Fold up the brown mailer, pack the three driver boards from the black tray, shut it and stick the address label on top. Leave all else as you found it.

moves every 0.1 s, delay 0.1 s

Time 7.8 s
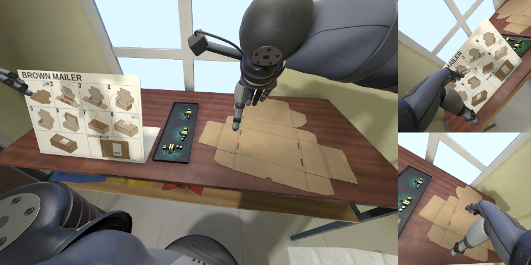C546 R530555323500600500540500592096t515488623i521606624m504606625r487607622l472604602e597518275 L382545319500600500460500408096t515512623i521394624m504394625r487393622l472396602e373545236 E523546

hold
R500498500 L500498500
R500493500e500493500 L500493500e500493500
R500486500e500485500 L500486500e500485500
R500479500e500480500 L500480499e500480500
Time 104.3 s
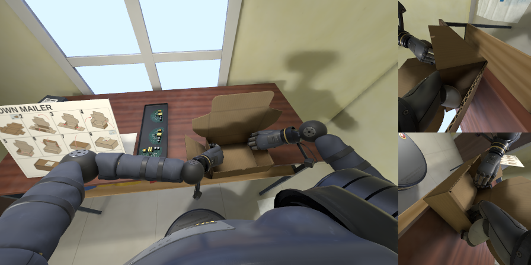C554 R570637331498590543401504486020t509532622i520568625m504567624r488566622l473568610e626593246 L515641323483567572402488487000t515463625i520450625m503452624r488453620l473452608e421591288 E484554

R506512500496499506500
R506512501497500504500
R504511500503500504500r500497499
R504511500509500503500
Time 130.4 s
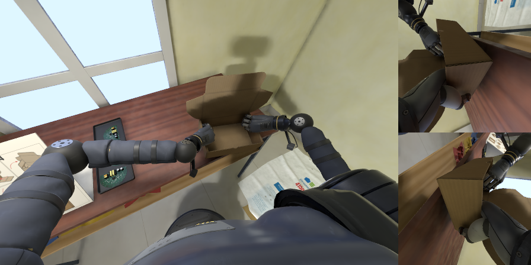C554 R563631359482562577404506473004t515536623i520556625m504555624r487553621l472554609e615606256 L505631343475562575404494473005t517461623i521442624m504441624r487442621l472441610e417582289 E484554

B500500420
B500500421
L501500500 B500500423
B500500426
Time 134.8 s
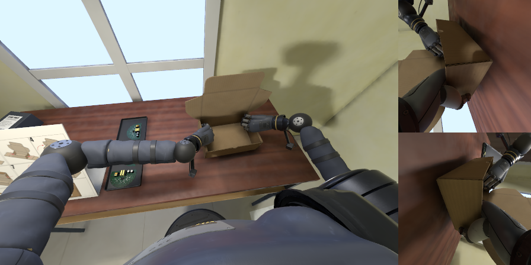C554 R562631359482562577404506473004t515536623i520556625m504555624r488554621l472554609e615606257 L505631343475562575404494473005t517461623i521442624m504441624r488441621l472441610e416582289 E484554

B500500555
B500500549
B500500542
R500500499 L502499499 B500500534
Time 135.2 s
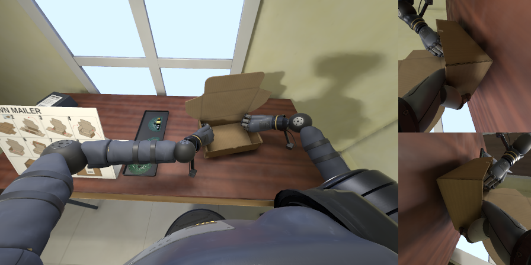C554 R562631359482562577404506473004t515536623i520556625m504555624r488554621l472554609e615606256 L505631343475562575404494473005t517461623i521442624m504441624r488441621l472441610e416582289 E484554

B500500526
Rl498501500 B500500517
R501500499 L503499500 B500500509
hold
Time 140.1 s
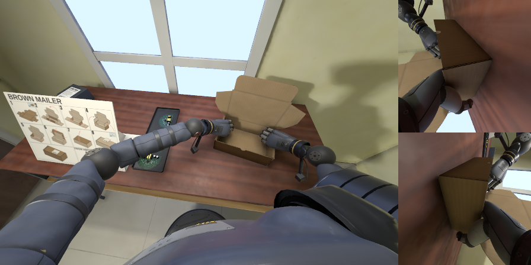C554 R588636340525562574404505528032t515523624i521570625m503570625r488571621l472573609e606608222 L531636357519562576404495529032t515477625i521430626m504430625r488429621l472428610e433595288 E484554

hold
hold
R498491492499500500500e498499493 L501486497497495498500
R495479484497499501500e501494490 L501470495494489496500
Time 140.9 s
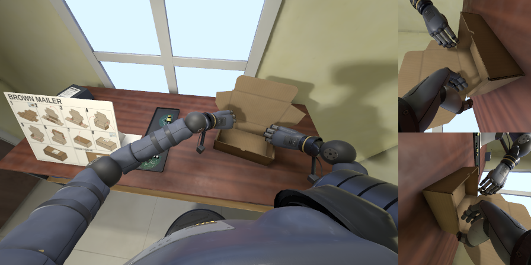C554 R583620332522570568403505525032t515523624i521570625m503570625r487571621l472573609e611603222 L529618352507570571400507503032t515477625i521430626m504430625r488429621l472427610e433599285 E484554

R461483508490498503500t500494500i500506500m501506500r500506500l500506500 L476488483491484494500
R455497515491498502500 L469499481491484494500
R452503518492499502500e507506558 L465504481492484494500
R451504518492499502500e500507560 L464506480492484494500
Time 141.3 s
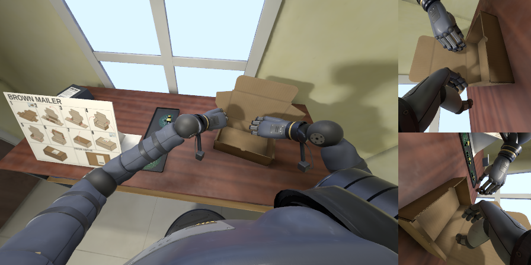C554 R564616337518580558403506522043t515518624i521576625m504576625r487577621l472578609e618603244 L516616343498579562404515477032t515477625i521430626m504430625r488429621l472427610e427607276 E484554

R452504517492498503500e494506560 L465506479491484494500
R452504517492498503500e487508559 L465506480491484495500
R452505518491498503500e476511557 L465507480491484495500
R451505519491498503500e467514552 L464507480492484494500
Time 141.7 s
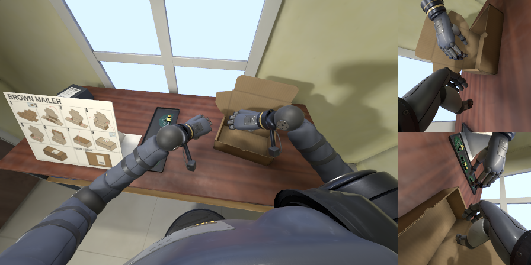C554 R543619344514587547402506520044t515517624i521576625m504576625r487577621l472579609e612607270 L500619334492587549414519452032t515477625i521430626m504430625r488429621l472427610e419613264 E484554

R450504519492498503500e461514546 L463506480492484494500
R450504518492498503500e457513541 L463506480491484494500
R451504517492498503500e456510537 L463506480491484495500
R451504517492498503500e455507533 L464507480491484495500
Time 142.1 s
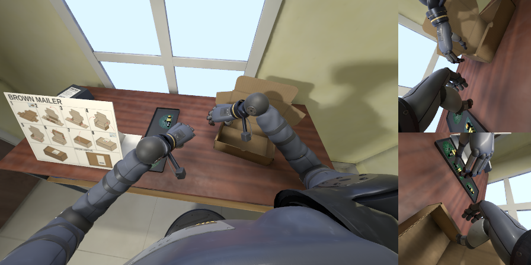C554 R521621352510593536401504516044t515517624i521576625m504576625r487577621l472579609e594612289 L484622325490593535430519431032t515477625i521430626m504430625r488429621l472427610e412617252 E484554

R452504518492498503500e455504530 L464507481491485494500
R452504518492498503500e455501527 L463506481491485494500
R452505518492498503500 L463506480491484495500
R452505518492498503500 L463506480492484495500
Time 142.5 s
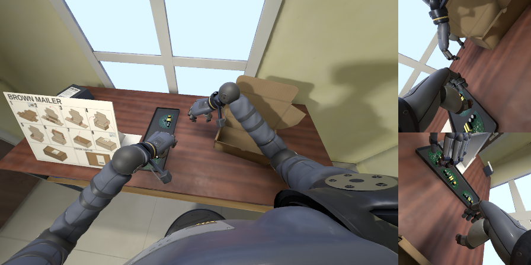C554 R500623359506597523401503513044t515517624i521576625m504576625r487577621l472579609e573612302 L467625316492598520451514414032t515477625i521430626m504430625r488429621l472427610e405617239 E484554

R452505518492498503500 L463507480492484495500
R452504518492498503500 L463507480491484494500
R452504518492498503500e461482520 L463506481491484494500
R452505518492499503500e463477520 L465506482492486495500
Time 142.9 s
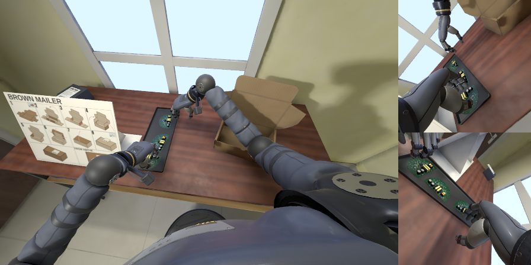C554 R478626367502599510400501510044t515517624i521576625m504576625r487577621l472579609e554606312 L451628306498600506474506404032t515477625i521430626m504430625r488429621l472427610e397615226 E484554

R453505519492499503500e459474517 L479504489495491497500
R456505518493499503500 L494501496
R473503511
R492502504499500502500
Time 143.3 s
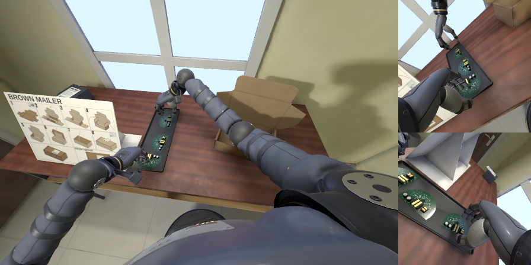C554 R461628373500600500400500508044t515517624i521576625m504576625r487577621l472579609e538595318 L446629303501600502482502402032t515477625i521430626m504430625r488429621l472427610e395613221 E484554

hold
R502500500
R500500500 L499500500
R499500500
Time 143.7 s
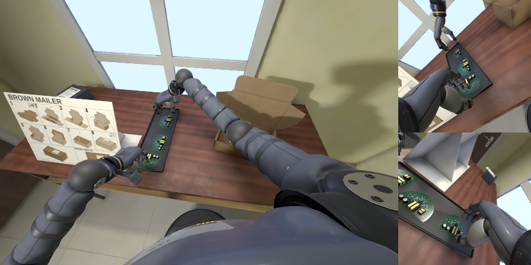C554 R461628373498600500400498508044t515517624i521576625m504576625r487577621l472579609e538595318 L446629303500600502482502402032t515477625i521430626m504430625r488429621l472427610e395613221 E484554

R500508500500501500500t500502500r500498500l500498500
R503521500500503500500t501508499i500497500m500499500
R504528500500504500500t500504500i500496500m500496500r500496500l500496500
R502525500 L501500500
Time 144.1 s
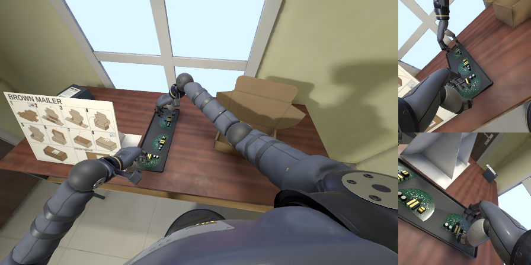C554 R461635373498600500401498512036t515523624i521574625m504575625r487574621l472576609e539598316 L446629303500600502482502402032t515477625i521430626m504430625r488429621l472427610e394613221 E484554

R500517500t500502501i500496501m500496501r500496500l500495500
R500510500i500496500m500496500r500496500l500495500
R500505500t500503500i500495500m500495500r500496500l500495500
Rt500504500i500494500m500495500r500496500l500495500
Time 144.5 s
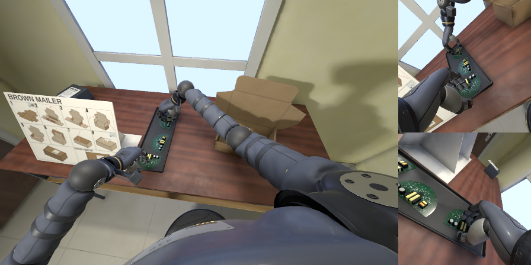C554 R462640373498600500401498512030t515524624i521569625m505570625r487570621l472571609e538600315 L446629303500600502482502402032t515477625i521430626m504430625r488429621l472427610e395613221 E484554

R501500500t500504500m499495500r500496500l500495500
R501500500t500504500i500495500m499495500r500496500l500495500
Rt500504500i500494500m500495500r500496500l500495500
R500501500t500504500i500494500m500495500r500496500l500494500
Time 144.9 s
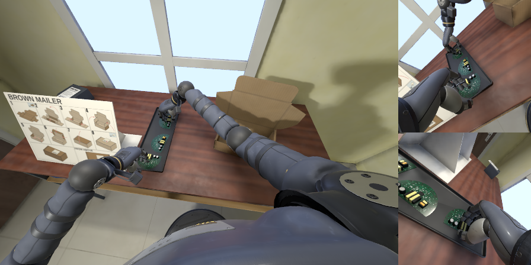C554 R462641373498600500401498512019t515529624i521562626m504563625r487564621l472564609e538600315 L446629303500600502482502402032t515477625i521430626m504430625r488429621l472427610e395613221 E484554

Rt499500500i500494500m500495500r500496500l500495500
Rt500504499i500497499m500499500r500492500l500496500
R501499500t501512497i500495498m500499499r500494500
R501495500t502519494i499493497m500498498r501499500
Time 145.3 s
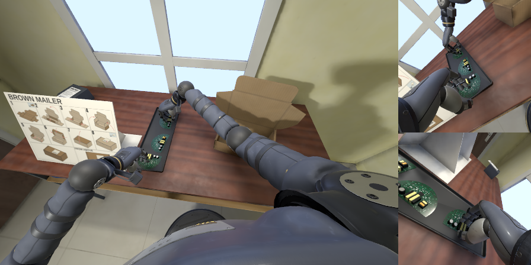C554 R462640373498600500401498512017t516528625i521560626m504561625r487559622l472558609e538600315 L446629303500600502482502402032t515477625i521430626m504430625r488429621l472427610e395613221 E484554

R500487500t501520494i499491497m500497498r501498499
R500478500t500519494i499489496m501495498l500498500
R500479500t499517495i500488496
R499489500l500499500
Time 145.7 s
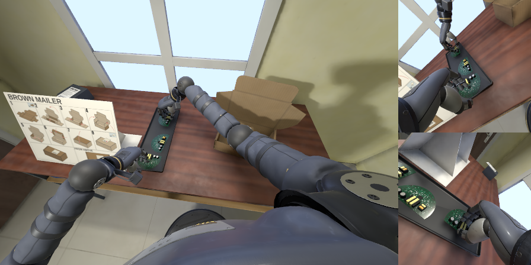C554 R462633373498600500401498512015t517531624i521561626m504560625r487560622l472556609e539598316 L446629303500600502482502402032t515477625i521430626m504430625r488429621l472427610e395613221 E484554

hold
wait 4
R501499500
hold
hold
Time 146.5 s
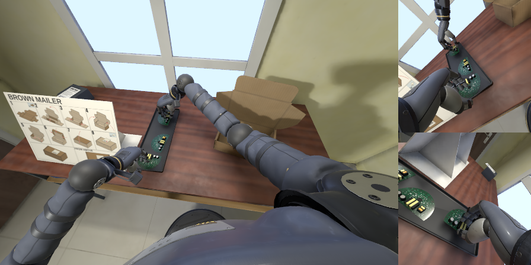C554 R462633373498600500401498512015t516530624i522561626m505560625r487560622l473556609e539598316 L446629303500600502482502402032t515477625i521430626m504430625r488429621l472427610e395613221 E484554

hold
R520492492500504500500
R541485484501509500500m500496499e550518494
R551483480500511500500e559516492
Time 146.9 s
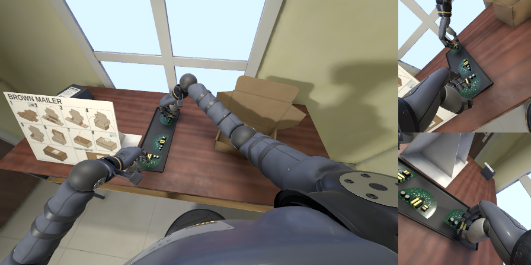C554 R471629370498600501402498519015t516530624i522561626m504560625r487560622l473556609e550602314 L446629303501600502482502402032t515477625i521430626m504430625r488429621l472427610e395613221 E484554

R551483479499510500500
R549483480499510500500
R547483480499510499500
R548483480499511499500
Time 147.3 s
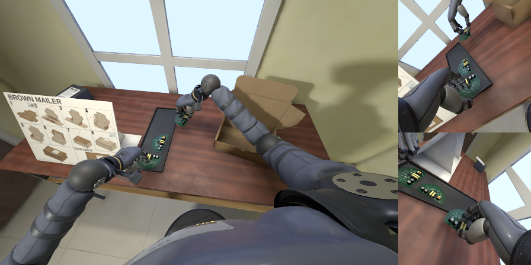C554 R491622361498600501406498534015t516531624i522561626m504560625r487560622l473556609e571607309 L446629303500600502482502402032t515477625i521430626m504430625r488429621l472427610e395613221 E484554

R550484481499511500500
R551488481499510500500
R552492482500510499500
R552496482500511499500
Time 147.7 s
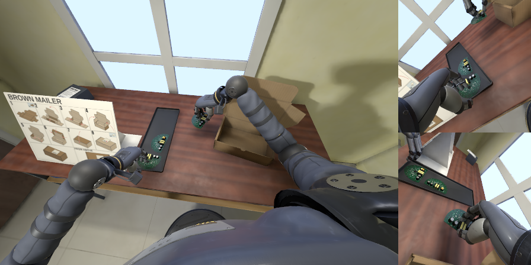C554 R513617353498600502412498548015t516531624i522561626m504560626r487560622l473556609e589608299 L446629303500600502482502402032t515477625i521430626m504430625r488429621l472427610e395613221 E484554

R552499482499511500500
R552502483499510500500t499517494r501496498e541495463
R553502483499510500500e538493460
R552502483499510499500e536489457
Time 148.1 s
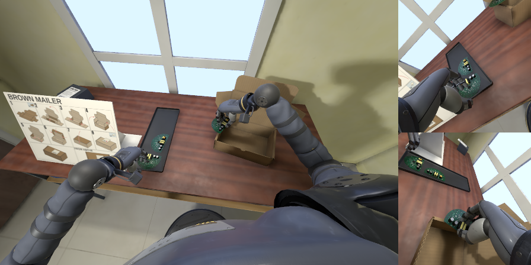C554 R536617345498600501421497562015t516531624i522561626m504561626r488558621l473556609e608605283 L446629303500600502482502402032t515477625i521430626m504430625r488429621l472427610e394613221 E484554

R551504484500510499500t499517495r500499500e531489455
R546511487500509499500e521495455
R538521491499508499500
R524530498
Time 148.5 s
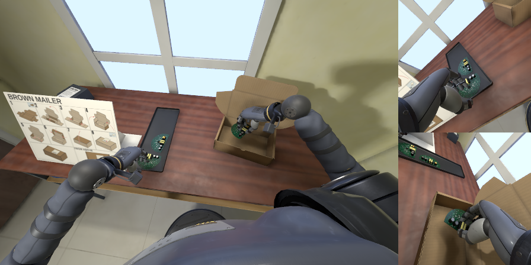C554 R556622340499600501430498572015t515531624i522560626m504561626r488558621l473556609e617603263 L446629303500600502482502402032t515477625i521430626m504430625r488429621l472427610e394613221 E484554

R512537504
R505535505
R503530503500501500500
R502522502
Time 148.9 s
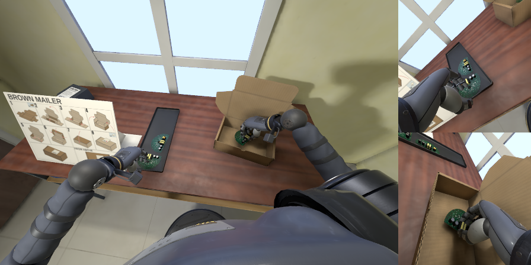C554 R559636341499600501432499573015t515531624i522560626m504561626r488558621l473556609e615606257 L446629303500600502482502402032t515477625i521430626m504430625r488429621l472427610e395613221 E484554

R500515500t501513496i499492497m500496498
R500507500t500504499i500497499m500499499r500499500
Rt499500500i500501500m500501500r500501501l500501500
Rt499499500i500503500m500503500r500503501l500503500
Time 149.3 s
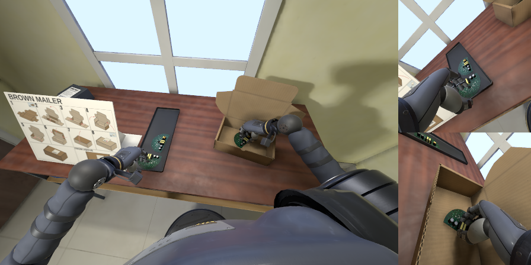C554 R560640342499600502432498573017t515529625i522561626m504561626r488557621l473557609e615607256 L446629303500600502482502402032t515477625i521430626m504430625r488429621l472427610e395613221 E484554

Rt500498499i500504500m500504500r500505501l500504500
Rt500497499i500504500m500505500r500506501l500505500
Rt500493500i500508500m500508500r500509500l500510500
Rt500496501m500506500r500512500l500510500
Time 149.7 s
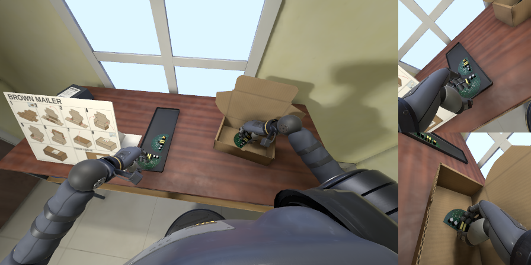C554 R560640342499600501432498573027t515525624i522567626m504568626r488564621l473563609e614607256 L446629303500600502482502402032t515477625i521430626m504430625r488429621l472427610e395613221 E484554

R499499501500499500500i499504500m500503500r500507500l500509500
Rl500509499
R500500500500500500500t500501500l500508499
Rl500506499
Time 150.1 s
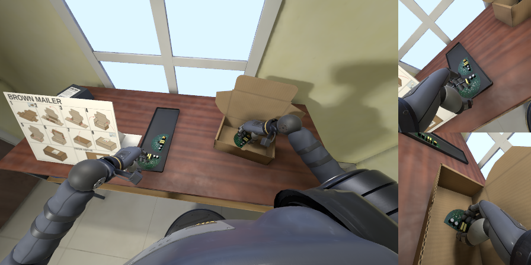C554 R559640342499600501431498573033t515523625i521571626m504571626r488571621l473576609e614607256 L446629303500600502482502402032t515477625i521430626m504430625r488429621l472427610e395613221 E484554

R500499500
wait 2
Rl499499500
hold
R500499500l499498500
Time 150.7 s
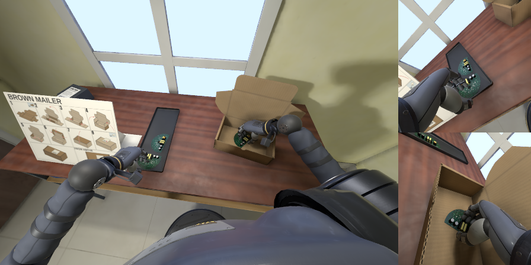C554 R559640342499600501431498573032t515523625i521571626m504571626r488571621l473578608e614607256 L446629303500600502482502402032t515477625i521430626m504430625r488429621l472427610e395613221 E484554

R500492500500499500500l499498501
R500483499500497500500l499498501
R498467496500494500500l500497501
R493454494500492500500l501497500
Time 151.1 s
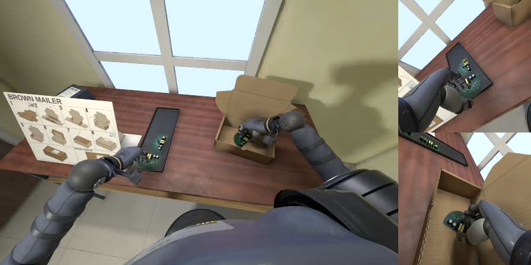C554 R559632341499600501428498569032t515523625i521571626m504571626r488571621l472575609e617604259 L446629303500600502482502402032t515477625i521430626m504430625r488429621l472427610e395613221 E484554

R480456498500491500500
R467466504500491500500t500497500i500503500m500503500r500503500l500502500e496493541
R456480511499492500500t500494500i500505500m500506500r500506500l500506500e484501547
R451492516499493500500e474507547
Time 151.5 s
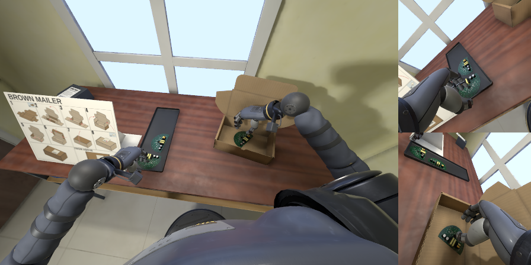C554 R546617342499600501419499559038t515521625i521574626m504574626r488574621l472576609e616600276 L446629303500600502482502402032t515477625i521430626m504430625r488429621l472427610e395613221 E484554

R449497517500493501500e466511544
R448498516500494501500e461513540
R447499515500494501500e457511536
R446500513501494501500e456509532
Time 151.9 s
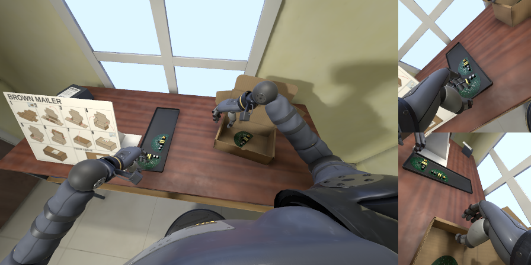C554 R523616350499600500414499551043t515518625i521576626m504577626r488577621l473579609e599605294 L446629303500600502482502402032t515477625i521430626m504430625r488429621l472427610e395613221 E484554

R446502507501494501500e457508526
R446504501501493500500e458507520
R447506495501493500500
R448509490500494501500
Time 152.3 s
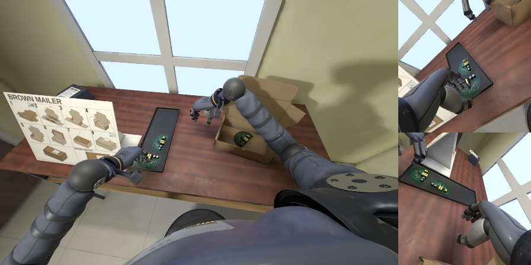C554 R500618351499600501409499542043t515518625i521576626m504577626r488577621l473579609e580608304 L446629303500600502482502402032t515477625i521430626m504430625r488429621l472427610e395613221 E484554

R449511486500494501500
R449511484500494501500
R450511483500494501500
R450511484501494500500
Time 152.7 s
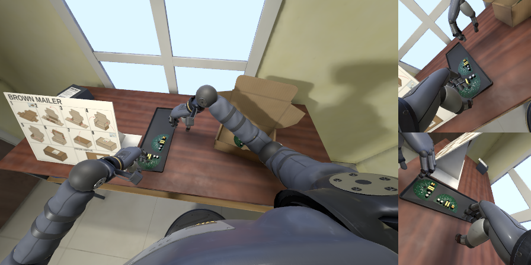C554 R477623344499600500406499533043t515518625i521576626m504577626r488577621l473579609e564611306 L446629303500600502482502402032t515477625i521430626m504430625r488429621l472427610e395613221 E484554

R450512483501494500500
R454511484500495501500e471496506
R472506490500497501500e486494507
Re497496504
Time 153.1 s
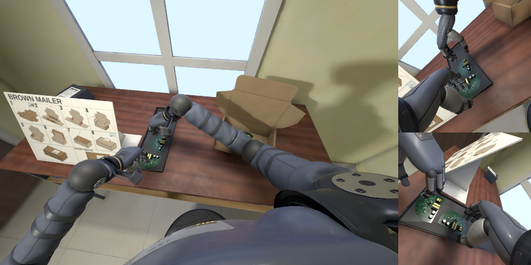C554 R459627338499600500404499526043t515518625i521576626m504577626r488577621l473579609e552609308 L446629303500600502482502402032t515477625i521430626m504430625r488429621l472427610e395613221 E484554

R501500500
hold
R500502500t500502500i500498500m500498500r500498500l500498500
R499514500
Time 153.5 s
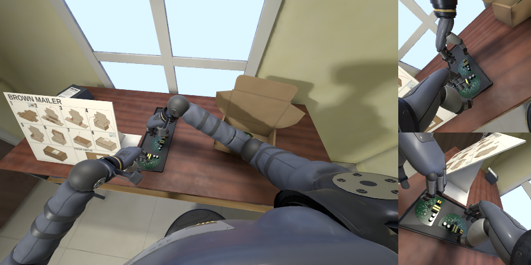C554 R459628338498600500404498526043t515518625i521575626m504576626r488577621l473579609e552609308 L446629303500600502482502402032t515477625i521430626m504430625r488429621l472427610e395613221 E484554

R499527500t500504500i500496500m500496500r500497500l500496500
R500527500t500506499i500497499m500499499r500497500
R500520500t500504500i500495500m500496500l500497500
R500513500t500505500i500495500m500495500r500496500l500495500
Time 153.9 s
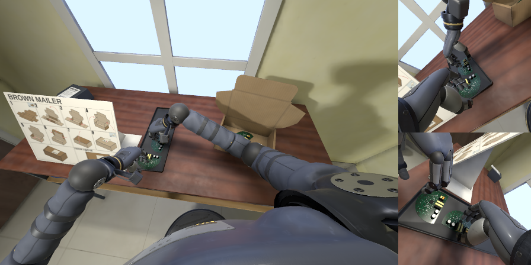C554 R458638338498600500404498526033t515524624i521571625m504573625r488573621l473575609e553612305 L446629303500600502482502402032t515477625i521430626m504430625r488429621l472427610e395613221 E484554

R500508500t500504500i500495500r499496500l500495500
R500504500t500505500i500494500m500495500r499496500l500495500
Rt500505500i500495500m500495500r500496500l500495500
Rt500504500i500495500m500495500r500496500l500495500
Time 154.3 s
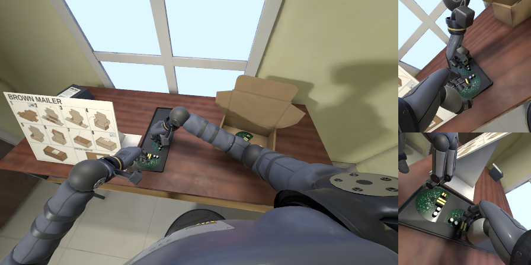C554 R458640338498600500404498526021t515529625i521564626m504566625r487568621l473568609e554613304 L446629303500600502482502402032t515477625i521430626m504430625r488429621l472427610e395613221 E484554

Rt500504500i500494500m500495500r500496500l500495500
Rt499500500i500499500m500495500r500496500l500495500
R501501500m500497500r500496500l500495500
Rt500509498i500495498m500499499r500491500l500494500
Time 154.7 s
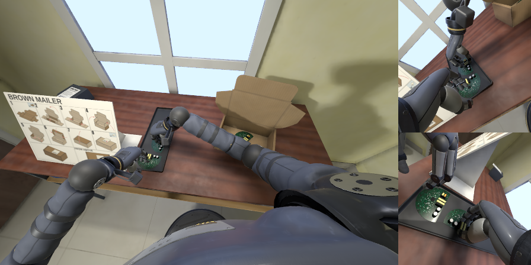C554 R458640338498600500404498526018t515529625i521562626m504562626r487563621l473561609e554613304 L446629303500600502482502402032t515477625i521430626m504430625r488429621l472427610e395613221 E484554

R501500500t501516495i500491497m500498498
R500497500t502521493i500489497m500497498r501498499
R500491500r501497499
R500482500t500518494m500497499
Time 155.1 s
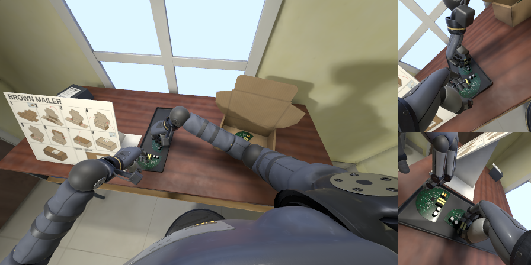C554 R458639338498600500404498526015t516532624i521562626m504562625r488560622l473557609e554612304 L446629303500600502482502402032t515477625i521430626m504430625r488429621l472427610e395613221 E484554

R500477500i499487496r500498499
R500484500r500497499
hold
R500499500
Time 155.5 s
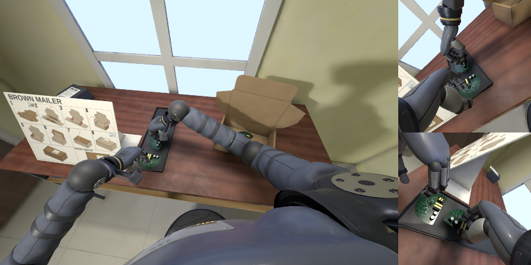C554 R458633338498600500404498526015t516532624i521562626m504562625r487560622l473557609e553611306 L446629303500600502482502402032t515477625i521430626m504430625r488429621l472427610e395613221 E484554

hold
R503498501
R520493507500503500500
R538487513500507500500
R547485515500508500500
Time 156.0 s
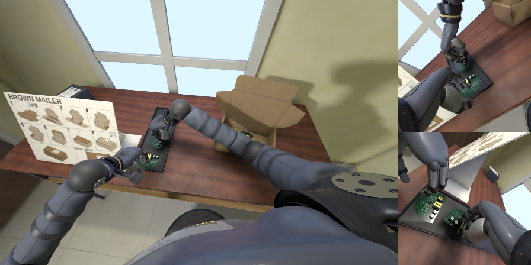C554 R465630340498600501405498530015t516532624i521562626m504562625r487560622l473557609e560610307 L446629303500600502482502402032t515477625i521430626m504430625r488429621l472427610e395613221 E484554

R547485515500508500500
R546484515500508500500
R546484515500508499500t499517495r501496498
R546485515499508499500
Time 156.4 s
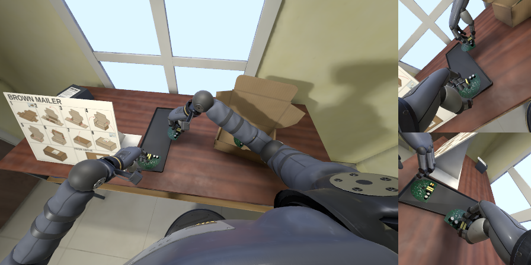C554 R485624347498600501409498541015t516532624i521562626m504561625r487560622l473557609e575608306 L446629303500600502482502402032t515477625i521430626m504430625r488429621l472427610e395613221 E484554

R546485515499508500500
R548486512500508500500r500498499
R550489506500509500500
R550493498500509500500
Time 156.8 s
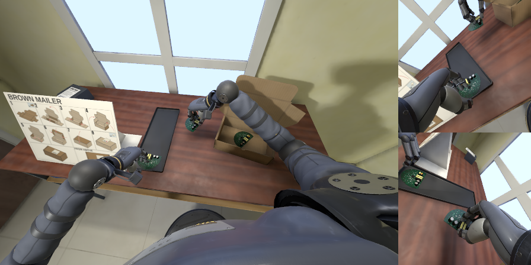C554 R506617352498600501415498553015t516531625i521561626m504561625r488560621l473557609e591604302 L446629303500600502482502402032t515477625i521430626m504430625r488429621l472427610e395613221 E484554

R549497490500509499500
R548500485500508499500e540492469
R547501482500508500500
R547502481499508500500
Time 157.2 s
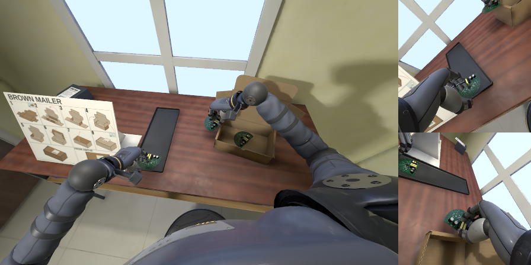C554 R527616348498600502423498563015t516531625i521561626m504561625r487560621l473557609e609600288 L446629303500600502482502402032t515477625i521430626m504430625r488429621l472427610e395613221 E484554

R548502481499508499500
R547501481500508499500e535479455
R547501481500508500500e522491450
R547503481499508500500e512501447
